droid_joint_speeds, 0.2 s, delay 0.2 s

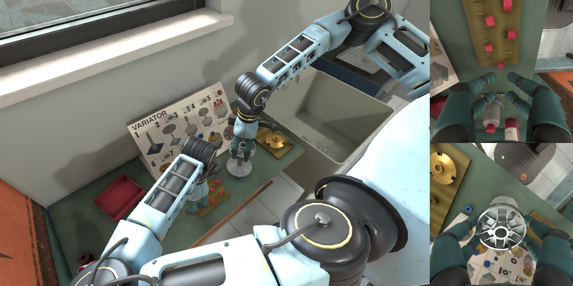R joints 110 2 -113 96 -71 67 137, 384 61 141, 0 -1 -100, -62 79 -1, 70, tips 19 -43 131, 19 42 131, -19 42 131, -19 -43 131. L joints 68 71 -88 130 -114 90 -120, 352 286 68, 0 20 -98, -100 1 0, 18, tips 19 17 131, 19 -17 131, -19 -17 131, -19 17 131. Torso joints 654. Base. Camera 99 391 684, 50 -38 -78, -59 -80 1

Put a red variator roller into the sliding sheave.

[0.00, -0.01, 0.00, 0.01, 0.00, 0.00, 0.02, 0.51, 0.000, 0.000, 0.000, 0.000, 0.000, 0.000, 0.000, 0.000, 0.000, 0.000, 0.000, 0.000, 0.00, 0.00, 0.00, -0.01, 0.00, -0.01, -0.01, 0.84, 0.000, 0.000, 0.000, 0.000, 0.000, 0.000, 0.000, 0.000, 0.000, 0.000, 0.000, 0.000, 0.000, 0.000, 0.000, 0.00]
